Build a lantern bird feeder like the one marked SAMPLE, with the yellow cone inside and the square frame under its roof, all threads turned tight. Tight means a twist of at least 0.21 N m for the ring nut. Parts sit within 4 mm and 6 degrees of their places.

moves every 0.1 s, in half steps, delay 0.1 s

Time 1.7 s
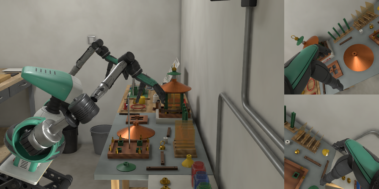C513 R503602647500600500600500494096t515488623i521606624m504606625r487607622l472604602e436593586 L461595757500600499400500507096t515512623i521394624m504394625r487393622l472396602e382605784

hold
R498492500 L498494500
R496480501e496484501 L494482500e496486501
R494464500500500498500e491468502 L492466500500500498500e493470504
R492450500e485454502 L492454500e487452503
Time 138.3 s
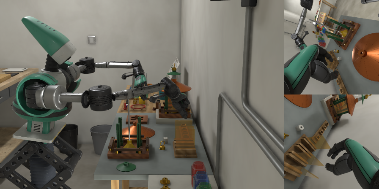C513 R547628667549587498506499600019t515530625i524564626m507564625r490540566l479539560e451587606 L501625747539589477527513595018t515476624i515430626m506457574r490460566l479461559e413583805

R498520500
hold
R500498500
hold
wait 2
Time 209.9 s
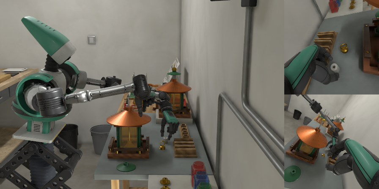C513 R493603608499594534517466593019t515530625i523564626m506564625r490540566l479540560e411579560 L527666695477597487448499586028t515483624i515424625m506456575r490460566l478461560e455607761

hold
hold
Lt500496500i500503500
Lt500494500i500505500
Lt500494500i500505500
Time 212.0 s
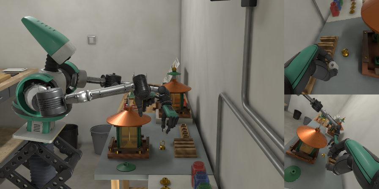C513 R493603608499594534517466593019t515530625i523564626m506564625r490540566l479540560e411579560 L527655695478597487448500586008t515469624i516437626m506456569r490460561l479461555e455602764

L482420492
L478420490m500500497r500499497l500499498e496462516
L472422487e496462516
L468424485t501490497m500499497r500499498l500499499e496464514
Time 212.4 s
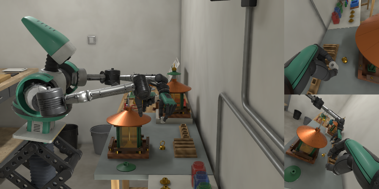C513 R493603608499594534517466593019t515530625i523564626m506564625r490540566l479540560e411579560 L523637693478597487448500585008t515469625i516437626m507456566r490459558l479461553e454595768

L464426483
L460424481
L451422477r499498499l500499499
L441418473
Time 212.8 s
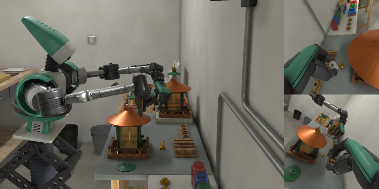C513 R493603608499594534517466593019t515530625i523564626m506564625r490540566l479540560e411579560 L515621689478597487448500585008t515469624i516437626m507455563r490458556l479460552e453588771

L433420468
L429424466e492464508
L425430464e494460502
L423432462e494464500
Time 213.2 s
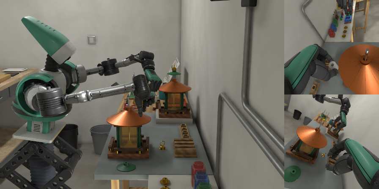C513 R493603608499594534517466593019t515530625i523564626m506564625r490540566l479540560e411579560 L501604682478597487448500585008t515469624i516437626m507455563r490457556l478459551e451581773

L421432462e496464494
L425440464e496468494
L443474473e498482496
L462512481e500500500
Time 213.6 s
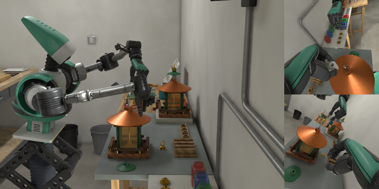C513 R493603608499594534517466593019t515530625i523564626m506564625r490540566l479540560e411579560 L484589674478597487448500585008t515469624i516437626m507455563r490457556l478459551e450573773

L482516492
L496506498
hold
hold
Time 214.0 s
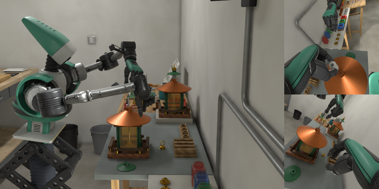C513 R493603608499594534517466593019t515530625i523564626m506564625r490540566l479540560e411579560 L479591671477596487448500586008t515469624i516437626m507455563r490457556l478459551e450573773

L500504502498500498500
L500510502
L498512502
L498512500
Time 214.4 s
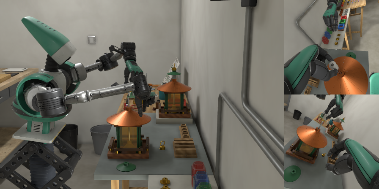C513 R493603608499594534517466593019t515530625i523564626m506564625r490540566l479540560e411579560 L479592671478597486448501586008t515469624i516437626m507455563r490457556l478459551e449574774

L500512500
L500512500
L500514500
L500512500
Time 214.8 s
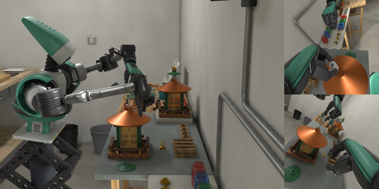C513 R493603608499594534517466593019t515530625i523564626m506564625r490540566l479540560e411579560 L479595671478597486448501586008t515469624i516437626m507455563r490457556l478459551e449575775

L500508502
hold
hold
hold
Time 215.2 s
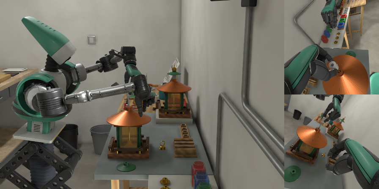C513 R493603608499594534517466593019t515530625i523564626m506564625r490540566l479540560e411579560 L479597672478596486448501586008t515469624i516437626m507455563r490457556l478459551e449576775

Rt500499499i500502500
Rt500490501i499512502m500493494
Rt500475502i497527502m499481476
Rt500465500i494534499m500482462
Rt500468497i493528496m500491461
Rm501499476
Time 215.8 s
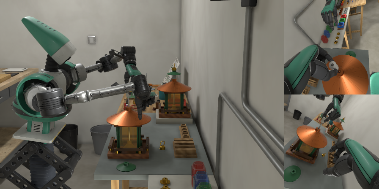C513 R493603608499594534517466593046t515507627i520590628m505545601r490540566l479540560e411579560 L479597671478596486448501586008t515469624i516437626m507455563r490457556l478459551e449576775

Rm501500488 Lt502490498
hold
hold
hold
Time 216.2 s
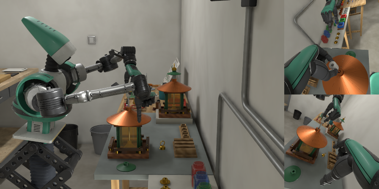C513 R493603608499594534517466593071t515488623i516605624m506544575r490540566l479540560e411579560 L479597671478597486448501586009t516470625i516437626m507455563r490457556l478459551e449576775

hold
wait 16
Lt500490497
hold
hold
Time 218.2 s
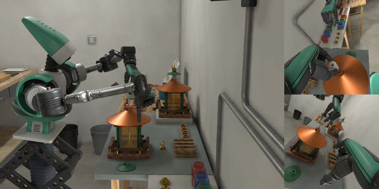C513 R493603608499594534517466593071t514488623i515605624m507544575r490540566l479540560e411579560 L479597671478597486448501586008t516469625i516437626m507455563r490457556l478459551e449576775

hold
hold
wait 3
R484518516492500500500t501510501i500495501 L498520500
R467538531482498500500t501516501i500489501 L498542500
